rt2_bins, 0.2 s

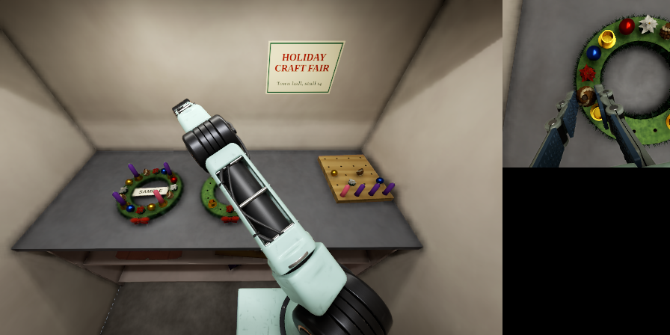R 634 275 134, 13 -31 -94, -92 -38 0, 28. Base. Camera 1 135 726, 70 0 -72, -1 -100 0

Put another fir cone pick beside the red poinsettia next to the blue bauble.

0 128 128 113 128 128 128 217 128 128 128
